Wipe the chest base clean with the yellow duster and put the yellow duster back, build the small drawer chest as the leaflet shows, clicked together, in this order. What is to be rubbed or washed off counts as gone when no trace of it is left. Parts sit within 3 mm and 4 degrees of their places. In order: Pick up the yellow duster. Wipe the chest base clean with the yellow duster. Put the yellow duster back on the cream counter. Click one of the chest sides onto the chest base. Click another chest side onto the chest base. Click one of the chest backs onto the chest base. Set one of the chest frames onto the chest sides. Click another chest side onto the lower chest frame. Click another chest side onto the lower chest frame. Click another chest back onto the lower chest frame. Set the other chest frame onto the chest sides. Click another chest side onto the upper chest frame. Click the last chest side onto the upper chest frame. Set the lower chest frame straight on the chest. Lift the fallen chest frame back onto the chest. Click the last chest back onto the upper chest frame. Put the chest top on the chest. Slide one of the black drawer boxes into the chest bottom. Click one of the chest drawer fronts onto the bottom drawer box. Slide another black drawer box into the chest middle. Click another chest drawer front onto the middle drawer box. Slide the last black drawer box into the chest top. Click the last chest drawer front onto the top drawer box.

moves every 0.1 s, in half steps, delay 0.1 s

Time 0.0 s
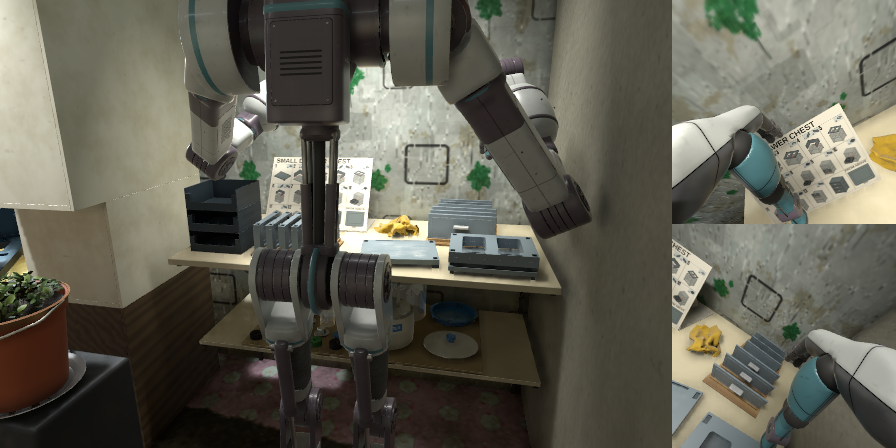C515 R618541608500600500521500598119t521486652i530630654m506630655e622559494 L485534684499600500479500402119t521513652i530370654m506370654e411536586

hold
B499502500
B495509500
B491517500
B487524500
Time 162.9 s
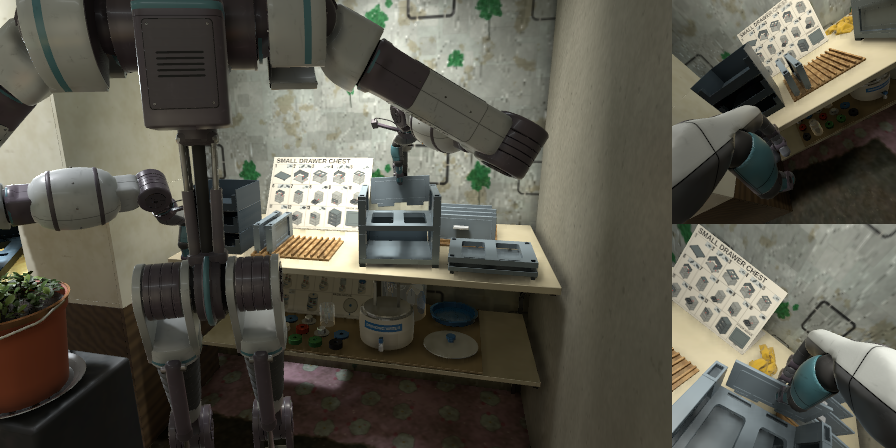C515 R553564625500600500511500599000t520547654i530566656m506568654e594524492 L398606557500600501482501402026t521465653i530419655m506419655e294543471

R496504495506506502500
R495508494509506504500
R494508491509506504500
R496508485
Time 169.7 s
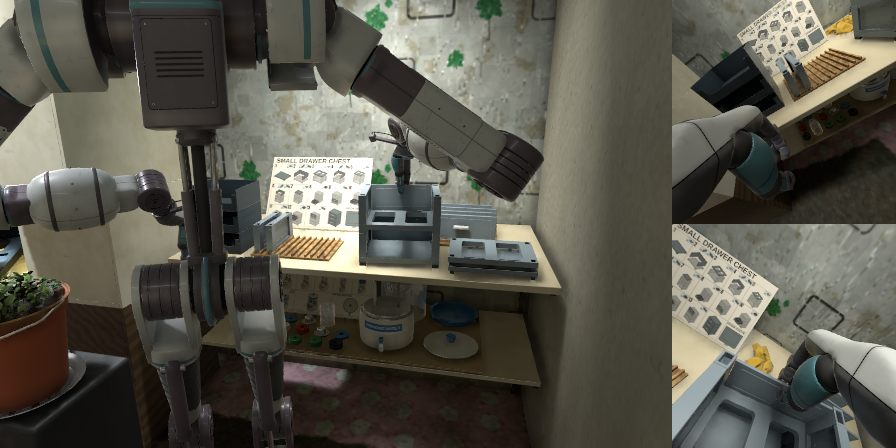C515 R554571622500600510521490597000t520547654i530566656m506568655e589533484 L398606557500600501482501402026t521465653i530419655m506419655e294543471

R503510499
Rt500500499i500501500m500501500
R500498500i500501500m500502500
R498488499t500496500i500506500m500505500
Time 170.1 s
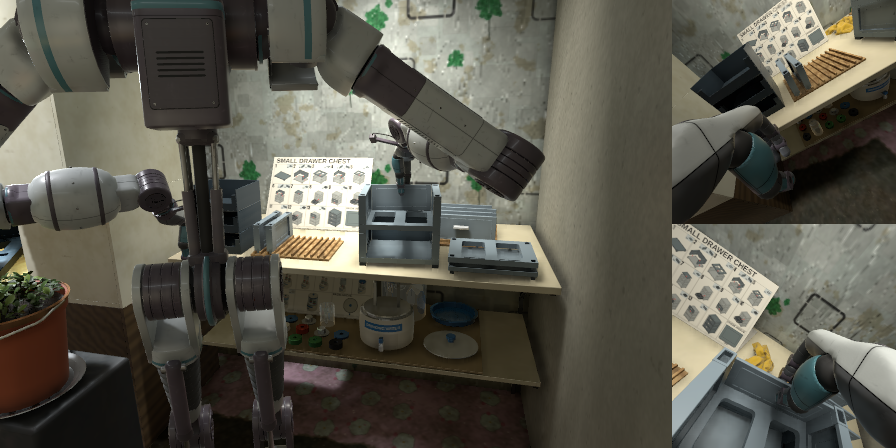C515 R554572622500600509521491597004t520545653i529568656m506570655e589533483 L398606557500600501482501402026t521465653i530419655m506419655e294543471

R500474500t501493500i500511499m500509500
R501456498498504499500t501490500i500511499m500510500
R508442496497508501500t501490500i500511499m500511500
R529438483499516502500t501490500i500510500m500511500
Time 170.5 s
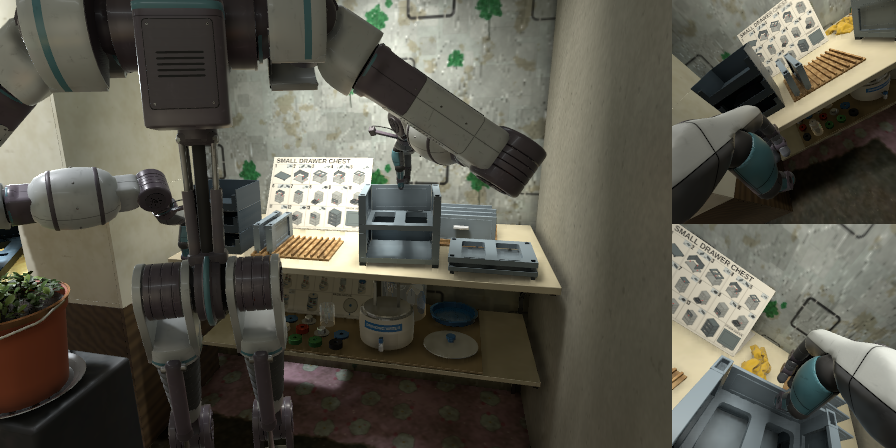C515 R555563621501600509524491597024t521536653i529580655m506581655e590531485 L398606558500600501482501402026t521465653i530419655m506419655e294543471

R552446470497526501500t501491500i500510500m500510500
R579462455497540501500m500506500
R598474446497552501500m500502500
R603496442496558499500m500499500e488518465
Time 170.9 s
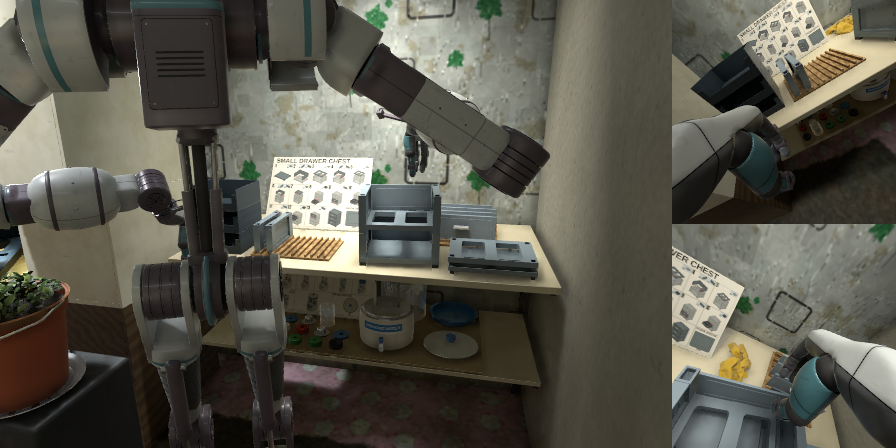C515 R570554613501600508549493587042t522527653i529589655m506590655e589533479 L398606557500600501482501402026t521465653i530419655m506419655e294543471

R601510445496558499500e486518471
R594530448494558501500e482522480
R587538451496560499500e480526484
R580552451496560499500e476530489
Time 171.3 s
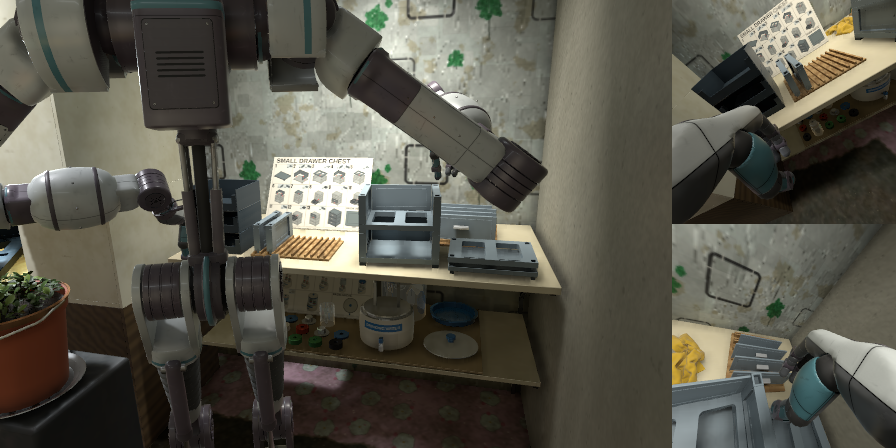C515 R589559601502600504580496559042t522527653i529590655m506589655e585538473 L398606557500600501482501402026t521465653i530419655m506419655e294543471

R574558452497560501500e473532494
R567572452496558502500
R561578450494558501500
R556588444494560501500
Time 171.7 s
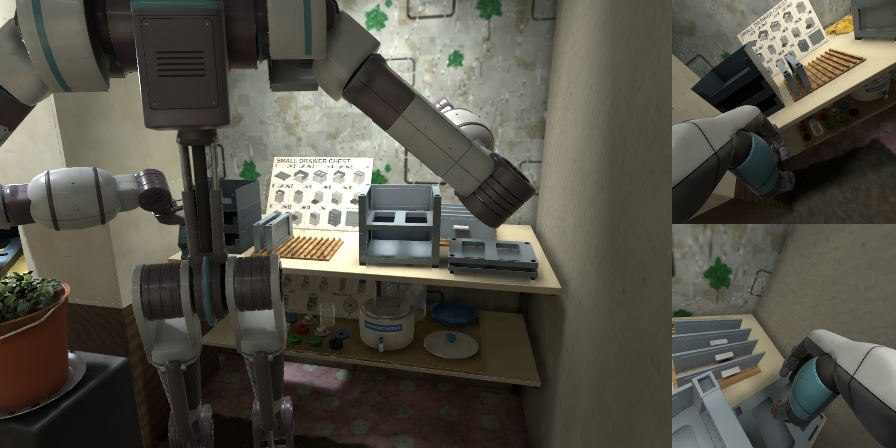C515 R604572591500600502598499521042t522527653i529590655m506589655e578546471 L398606557500600501482501402026t521465653i530419655m506419655e294543471

R550592442497558501500e458542493
R541596443498552499500e461538490
R532590447498544499500e462534491
R520576460497532501500
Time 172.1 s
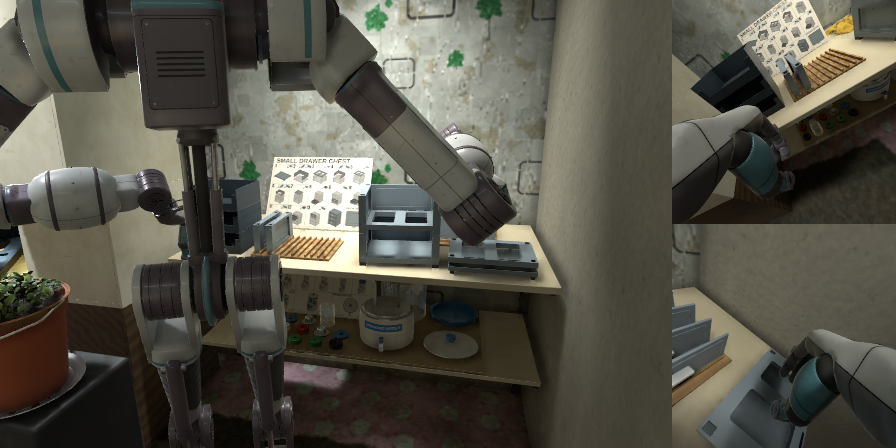C515 R612591579500600501599501483042t522527653i529590655m506589655e570554469 L398606557500600500482500402026t521465653i530419655m506419655e294543471

R509556477500520500500
R502540489498510499500
R501528496498504499500
hold
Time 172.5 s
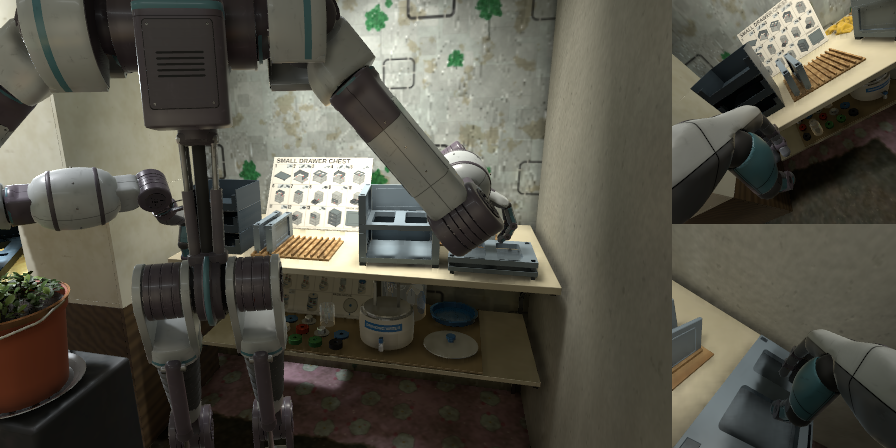C515 R614600576499600501597501474042t522527653i529590655m506589655e565558469 L398606557500600501482501402026t521465653i530419655m506419655e294543471

hold
hold
R500502500
hold
hold
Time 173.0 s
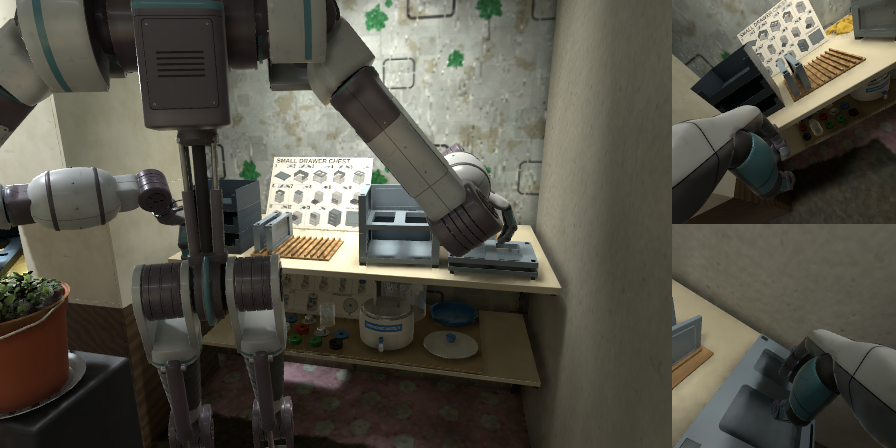C515 R614601576499600500597501474042t522527653i529590655m506589655e565558469 L398606557500600501482501402026t521465653i530419655m506419655e294543471

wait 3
R501498498
hold
R501498498
hold
hold
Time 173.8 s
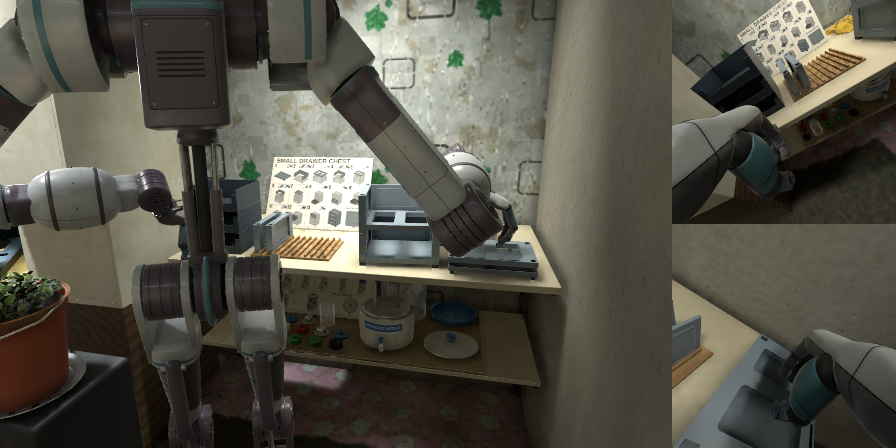C515 R614600576499600500597501474042t522527653i529590655m506589655e565558469 L398606557500600501482501402026t521465653i530419655m506419655e294543471

R500510500
R503522499
R504536498e497502498
R503542499
R503536499
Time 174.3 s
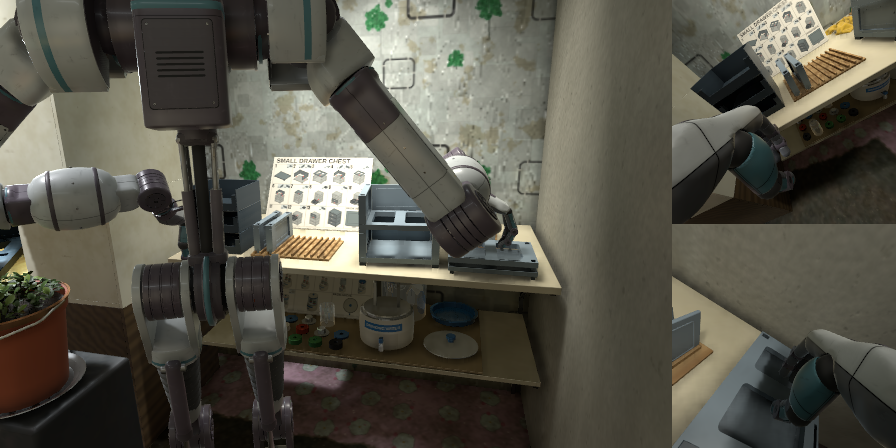C515 R614606575499600500597501474042t522527653i529590655m506589655e565558469 L398606557500600501482501402026t521465653i530419655m506419655e294543471

R503526499
R500512500
R497504501500498500500
hold
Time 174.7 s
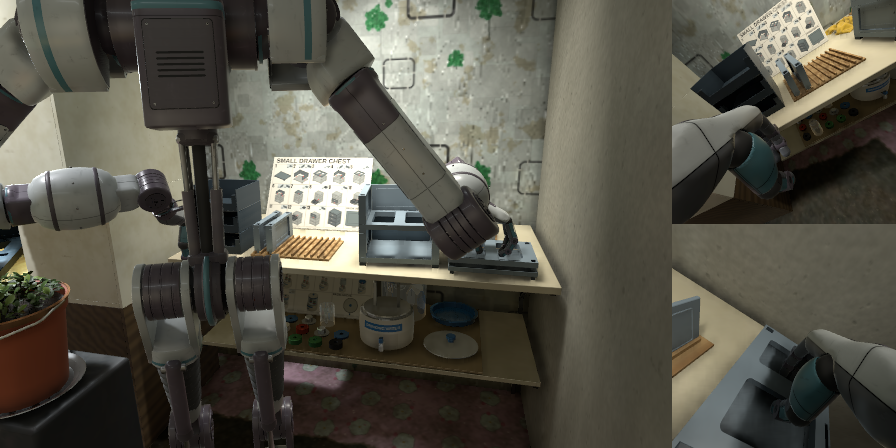C515 R615610575499600500597501474042t522527653i529590655m506589655e564559469 L398606557500600501482501402026t521465653i530419655m506419655e294543471

R500500500
Rt500502500i500497500m500498500
Rt500506500i500494500m500494500
Rt500509500i500491500m500491500
Rt500511500i500490500m500489500
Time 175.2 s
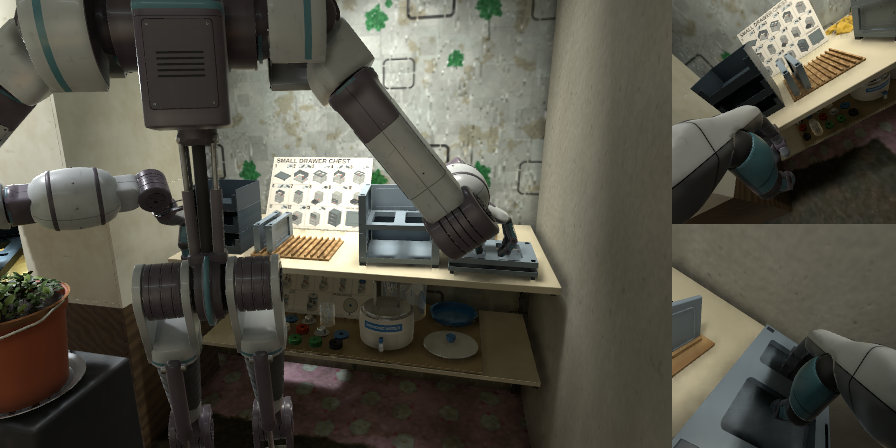C515 R615610575499600500597501475035t522530653i529586655m506585655e564559469 L398606557500600501482501402026t521465653i530419655m506419655e294543471

Rt500504500i500494500m500494500
Rt500504499i500497499m500499499
Rt501515495i500492496m500497497
Rt502525492i500486495m500493496
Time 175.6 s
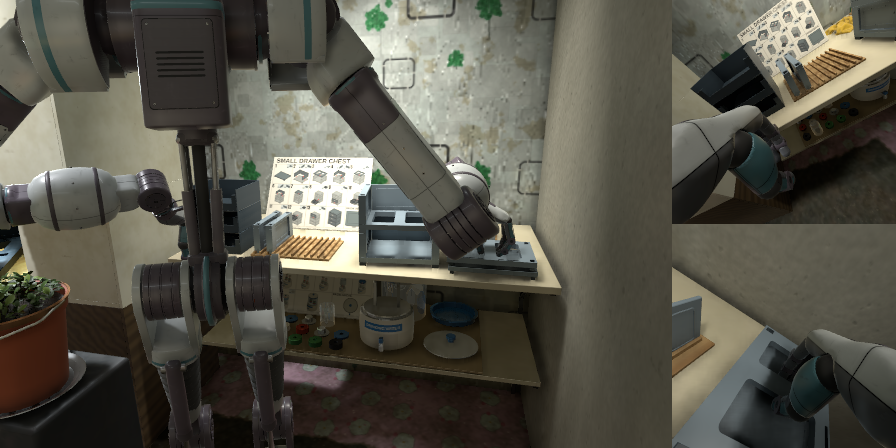C515 R615610575499600500597501475028t522532654i529581655m506581655e564559469 L398606557500600501482501402026t521465653i530419655m506419655e294543471

Rt502526492i500484495m501492497
Ri500483495m501491497
hold
hold
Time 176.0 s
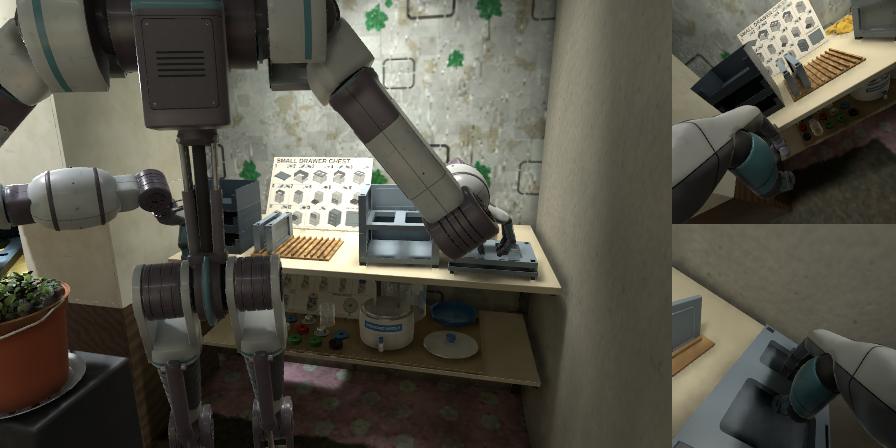C515 R615610575499600500597501475026t522535653i530581654m506582654e564559469 L398606557500600501482501402026t521465653i530419655m506419655e294543471

R500484500
R502466501500498500500
R504442508500488500500
R508424517500474500500e540464491
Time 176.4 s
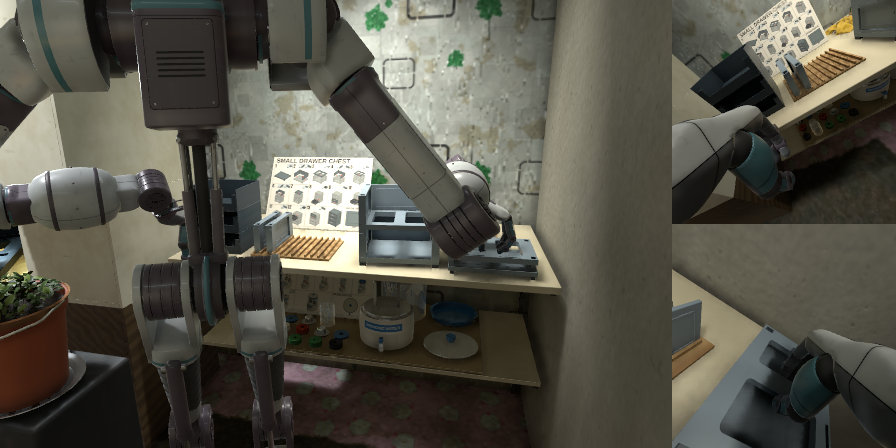C515 R615606576499600500597501476026t522535653i530581654m506582654e565558468 L398606557500600501482501402026t521465653i530419655m506419655e294543471

R515414532500460500500e554450491
R520414545500448500500e560442490
R521420551500442500500e558440494
R519424554500440500500e552442495
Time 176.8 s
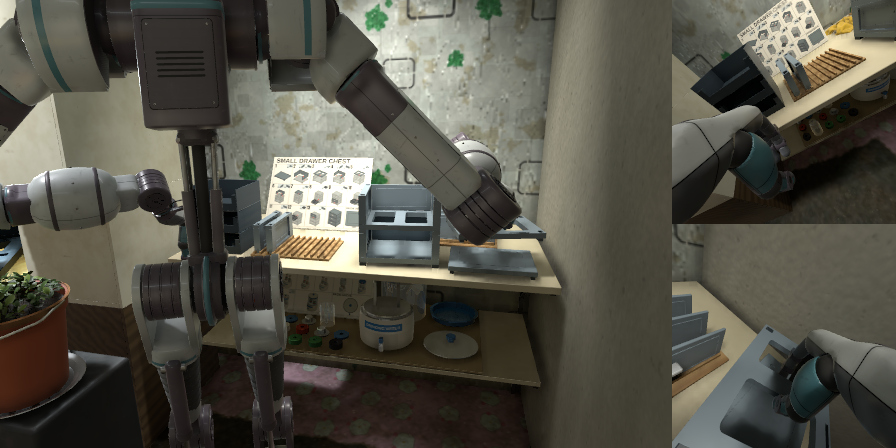C515 R618589583500600499600500507026t522535653i530581654m506581654e577546466 L398606557500600501482501402026t521465653i530419655m506419655e294543471

R517430553502438501500e547444496
R515436549502438501500e542446495
R510438546503440499500e538448497
R506438545503440499500e535450502
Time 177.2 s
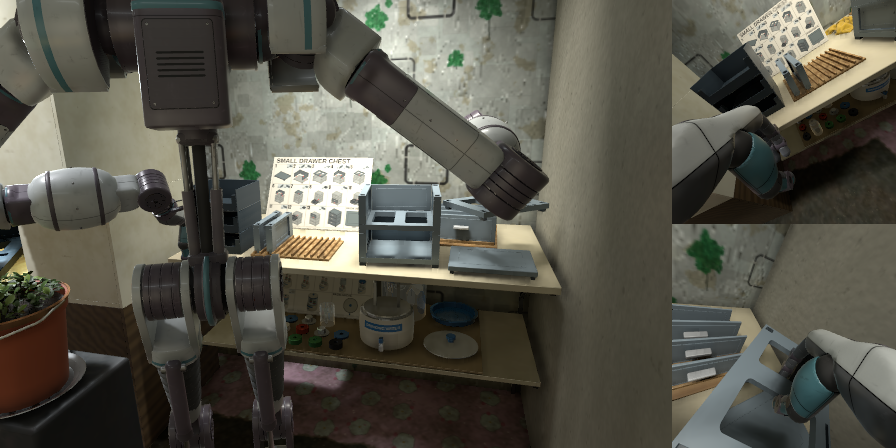C515 R621574594500600499587500549026t522535653i530581654m506582654e587534466 L398606557500600501482501402026t521465653i530419655m506419655e294543471

R501442544502440501500e532452503
R495444543503440502500e530452506
R484450538502440501500
R473452532502440501500
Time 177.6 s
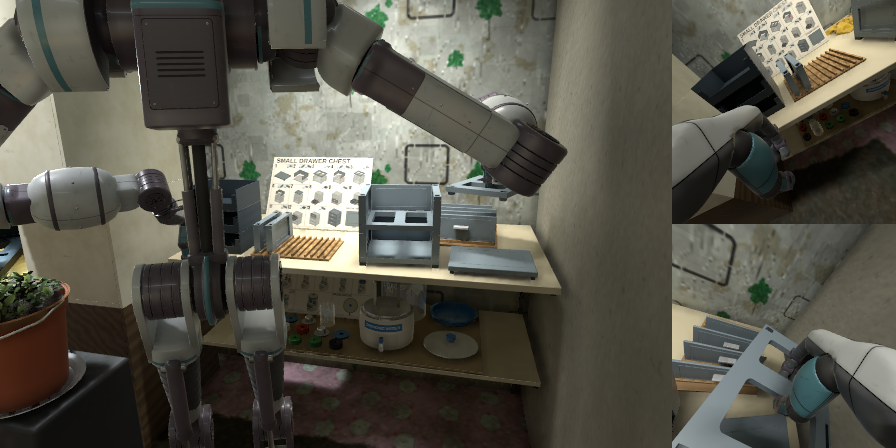C515 R621563602501600499558500582026t522535653i530581654m506582654e594524468 L398606557500600501482501402026t521465653i530419655m506419655e294543471

R461458524502440501500
R453468516502440501500t503525492
R446474509502440501500
R440480503501440503500
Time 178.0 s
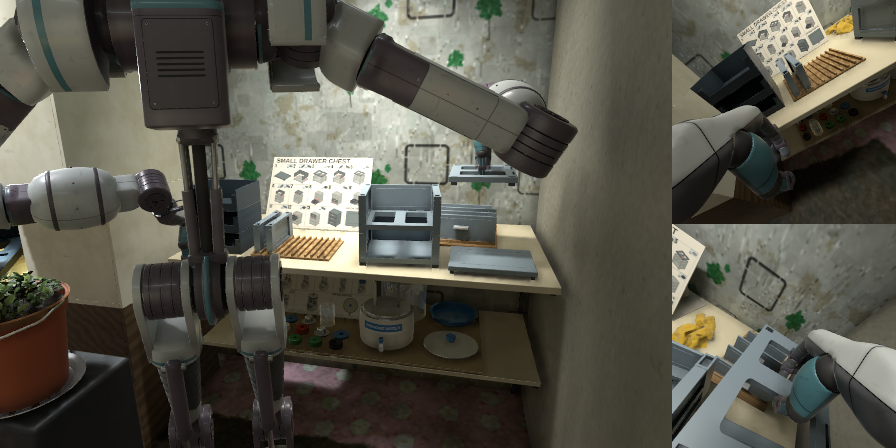C515 R612555607502600500518500598026t522535653i530581654m506582654e597518469 L398606557500600501482501402026t521465653i530419655m506419655e294543471

R435488499501440503500
R433492495501440503500
R431496491501440503500
R429498490501440503500
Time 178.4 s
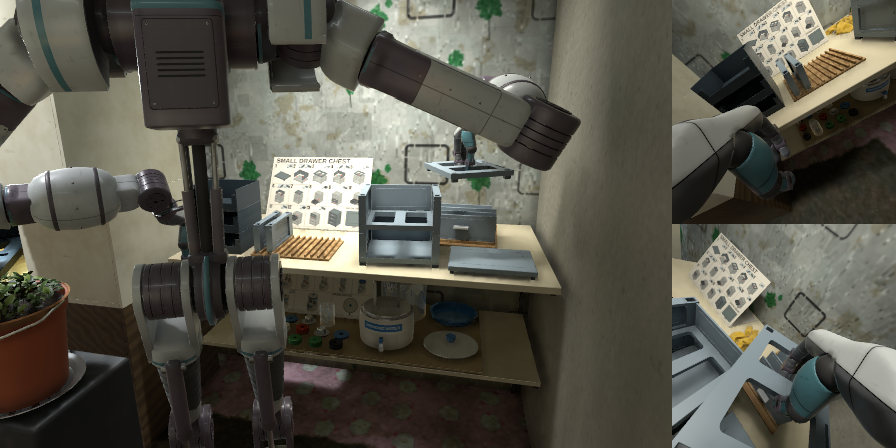C515 R599552607501600501475499597026t522535653i530581654m506582654e598516471 L398606557500600501482501402026t521465653i530419655m506419655e294543471

R427500489499438502500e510482524
R427500489499438502500e511480530
R424502487499440502500e510482528
R420502486499440502500
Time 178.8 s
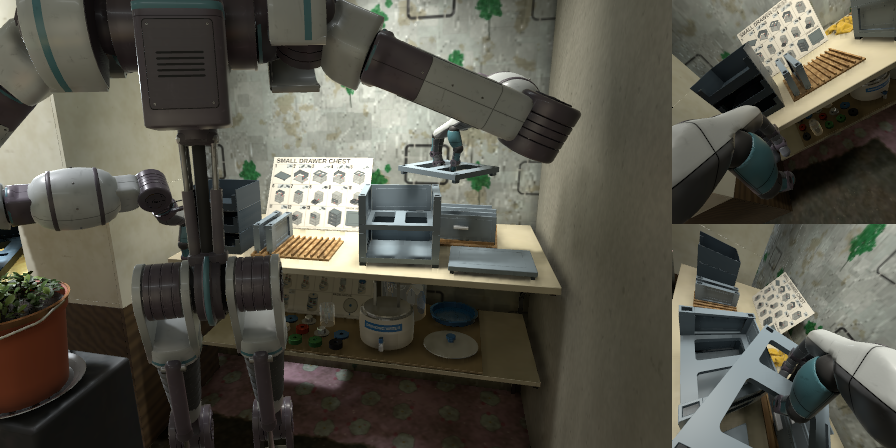C515 R583553604501600502436500577026t522535653i530581654m506582654e600512476 L398606557500600501482501402026t521465653i530419655m506419655e294543471

R415504486499440502500
R413508486498440503500
R412508491498444503500
R415510490497448501500e513462548
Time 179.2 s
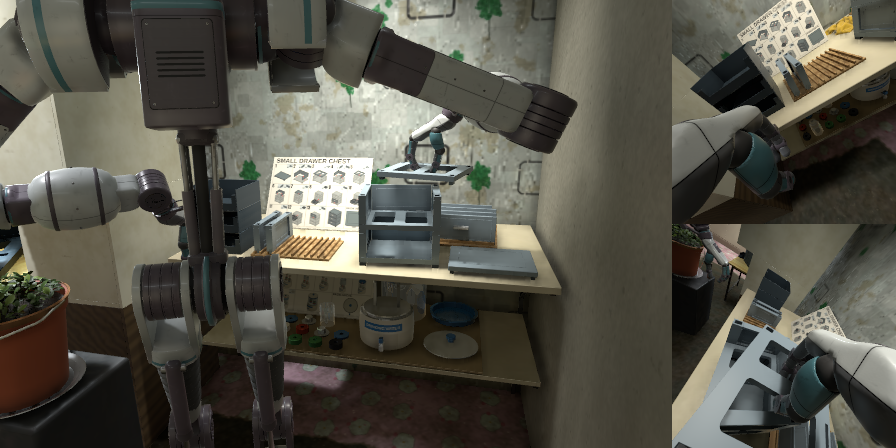C515 R565553602500600502409500543026t522535653i530581654m506582654e602508485 L398606557500600501482501402026t521465653i530419655m506419655e294543471

R431516491499460502500e509468543
R451520493499470502500
R475522497499484502500
R493520500499494502500
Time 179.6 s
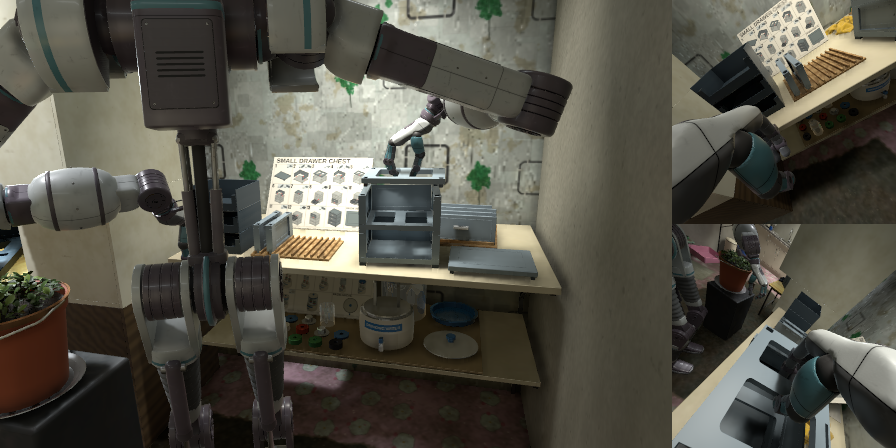C515 R552557600500600501401500517026t522535653i530581654m506582654e604503492 L398606557500600501482501402026t521465653i530419655m506419655e294543471

R500514500
hold
Rt504525492
hold
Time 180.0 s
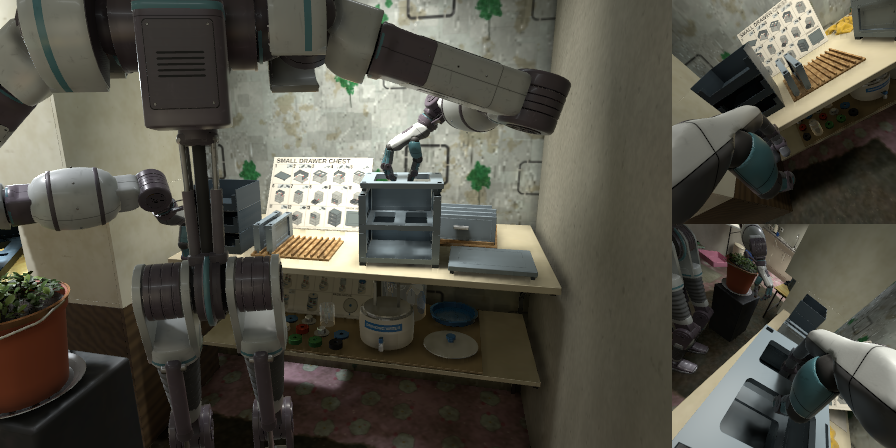C515 R552559600500600501401500516026t522535653i530581654m506582654e604503492 L398606557500600501482501402026t521465653i530419655m506419655e294543471

hold
hold
hold
R499500502
hold
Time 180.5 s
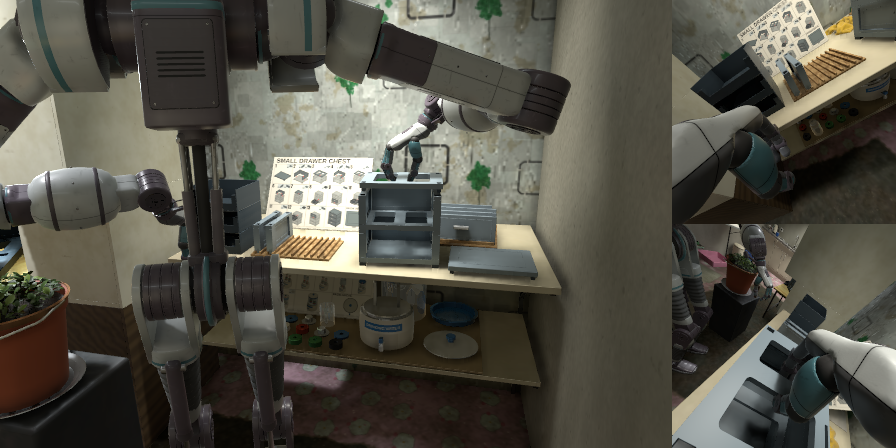C515 R552559600500600501401499516026t523535653i530581654m506581654e604503492 L398606557500600501482501402026t521465653i530419655m506419655e294543471

R499500502
hold
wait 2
R497502498500498500500
R495506497500496500500
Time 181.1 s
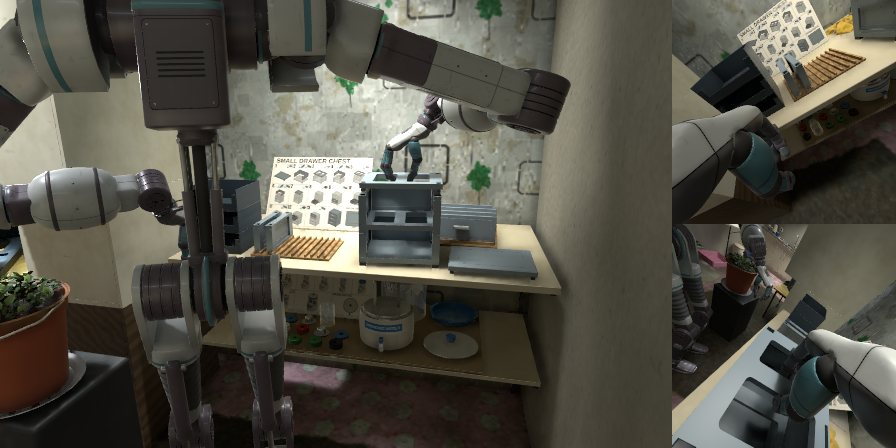C515 R552560601500600501401499516026t523535653i530581654m506581654e604503492 L398606557500600501482501402026t521465653i530419655m506419655e294543471

R493506495
R495508497500498500500
R497510498
R500510500
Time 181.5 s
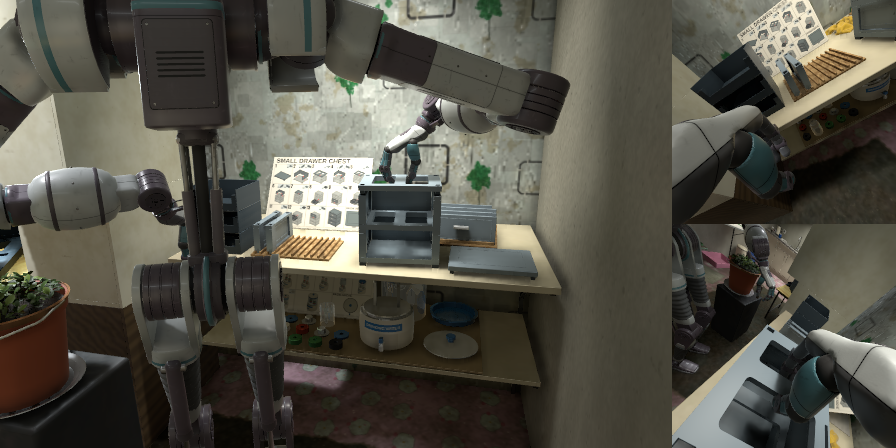C515 R551562600500600501401500514026t523535653i530581654m506581654e603503492 L398606557500600501482501402026t521465653i530419655m506419655e294543471

R500510500
R500512500
R500512500
R500510500
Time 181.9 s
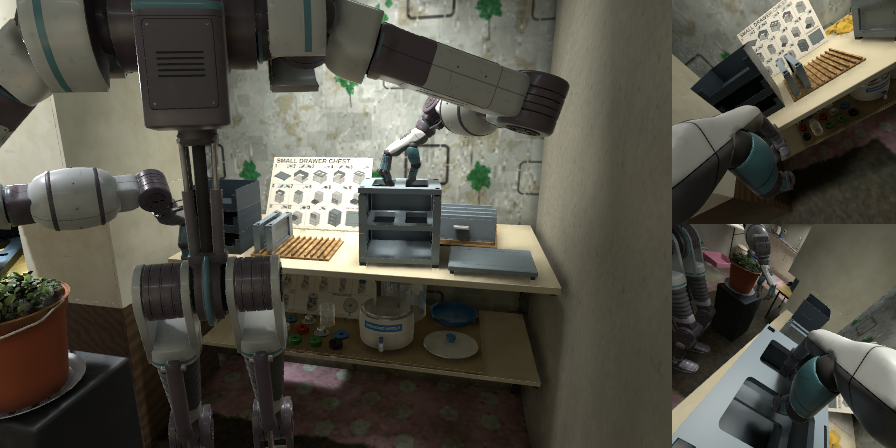C515 R551564600500600501401499514026t523535653i530581654m506581654e603504492 L398606557500600501482501402026t521465653i530419655m506419655e294543471

R500510500
hold
hold
R500506500
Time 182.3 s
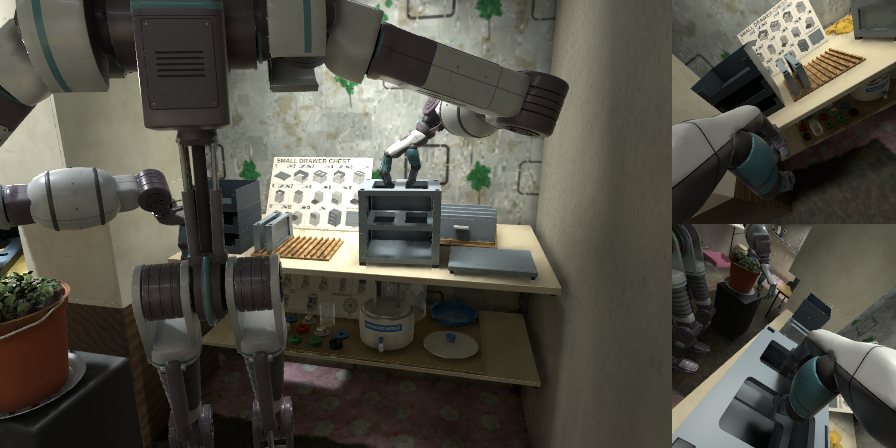C515 R551565600500600501401500514026t523535653i530581654m506581654e603504492 L398606557500600501482501402026t521465653i530419655m506419655e294543471

Rt502524492m500491497
Rt501520494i499487496m500493497
R500504500t500508498i500495499m500497499
R500502500t501500500i500501500m500501500
Rt500499500
Ri500501500m500501500
Ri500501500m500501500
R500498500t500498500i500502500m500503500
R500486500t500496500i500504500m500504500e503488502
R500472500
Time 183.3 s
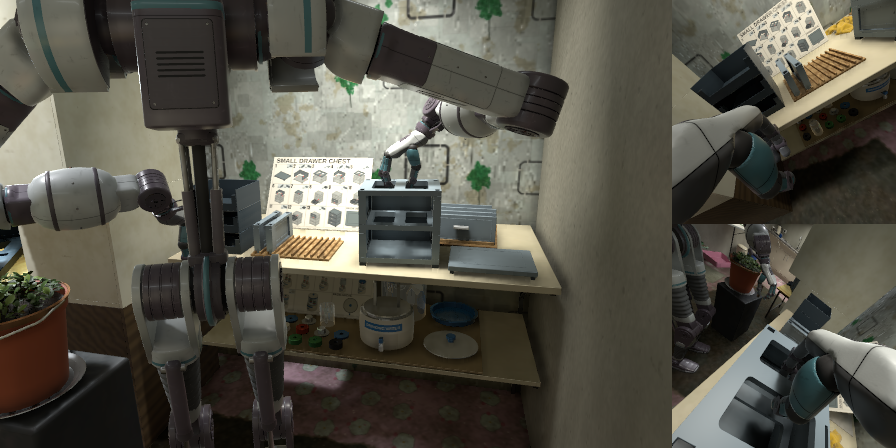C515 R551565600500600501401500514032t523532653i530584655m506584654e603503492 L398606557500600501482501402026t521465653i530419655m506419655e294543471

R499458502t500498500i500502500
R494454501t499500500
R477456516t499500500
R458466529
